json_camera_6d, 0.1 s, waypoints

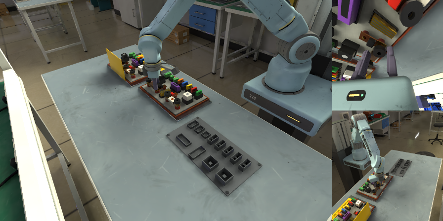R -44 -104 846, 6 75 65, -11 66 -75, 40. Base. Camera 533, -6 -76 -65
{"arm": {"position": [-0.044, -0.104, 0.846], "rotation": [0.992, 0.024, -0.123, -0.108, 0.656, -0.747], "gripper": 0.040}, "base": [0.000, 0.000, 0.000]}

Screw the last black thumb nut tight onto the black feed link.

{"arm": {"position": [-0.032, -0.107, 0.848], "rotation": [0.819, -0.415, 0.397, 0.570, 0.507, -0.647], "gripper": 0.040}, "base": [0.000, 0.000, 0.000]}
